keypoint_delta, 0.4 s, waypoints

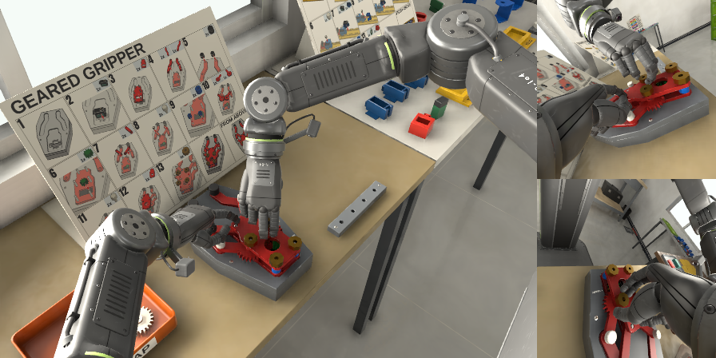R 10 624 502, 0 100 1, -6 1 -100, 26, tips 12 20 105, 19 59 105, 5 59 105, -8 34 56, -18 33 50. L -77 648 469, 33 94 9, -39 22 -89, 0, tips 28 -65 79, 25 -94 101, 5 -34 54, -8 -31 49, -19 -31 46. Base. Camera 701, 1 72 69, 100 -1 0

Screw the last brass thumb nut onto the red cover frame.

R500501500479499500519499497t500500500i500500500m500500500r500500500l500500500 L502502502497501496497501496t500499501i499501501m500500500r500500500l500500500 B500500500
